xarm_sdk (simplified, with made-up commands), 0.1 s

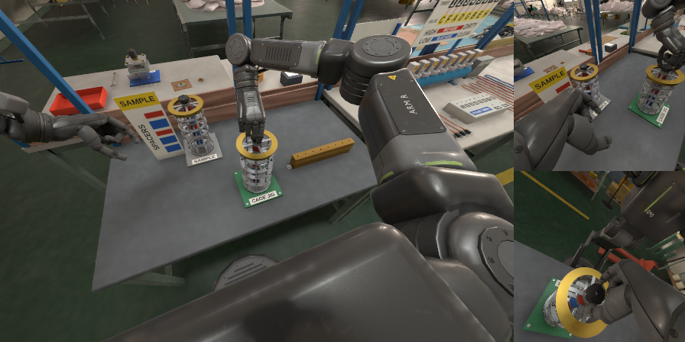R 448 -173 299, 1 -1 -100, -99 17 -1, 22, tips 15 21 124, 15 74 126, 6 43 74, -10 40 66, -21 40 59. L 483 183 341, -25 -44 -86, -87 50 -1, 28, tips 15 -17 124, 15 -77 125, 6 -44 74, -10 -40 66, -22 -39 60. Base. Head -21 54. Camera 66 -25 684, 53 -21 -82, -36 -93 1
right.set_servo_cartesian([447.9, -173.1, 299.4, -179.6, -0.3, -99.9])
right.set_gripper_position(199)
right.move_thumb(14.8, 21.2, 124.4)
right.move_index(15.1, 74.0, 125.8)
right.move_middle(6.1, 43.2, 73.7)
right.move_ring(-9.8, 40.3, 66.0)
right.move_little(-21.0, 39.6, 59.3)
left.set_servo_cartesian([482.7, 183.1, 341.4, -179.6, -30.1, -120.2])
left.set_gripper_position(249)
left.move_thumb(14.8, -17.0, 124.3)
left.move_index(15.4, -76.5, 125.3)
left.move_middle(6.3, -43.7, 74.0)
left.move_ring(-9.7, -40.2, 66.3)
left.move_little(-21.6, -39.3, 59.6)
base.move(0.0, 0.0, 0.0)
head.move(-21.0, 54.4)

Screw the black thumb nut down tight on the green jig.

right.set_servo_cartesian([447.6, -172.9, 298.3, -179.7, 0.1, -126.4])
right.set_gripper_position(69)
right.move_thumb(15.8, 26.2, 123.4)
right.move_index(16.1, 66.0, 123.8)
right.move_middle(6.1, 43.2, 73.8)
right.move_ring(-9.9, 40.3, 65.0)
right.move_little(-21.5, 39.6, 58.7)
left.set_servo_cartesian([482.9, 183.1, 341.0, -179.6, -30.1, -120.2])
left.set_gripper_position(250)
left.move_thumb(14.9, -17.3, 124.3)
left.move_index(15.4, -76.3, 125.3)
left.move_middle(6.3, -43.7, 73.7)
left.move_ring(-9.8, -40.2, 65.8)
left.move_little(-21.4, -39.3, 59.7)
base.move(-0.1, 0.2, 0.0)
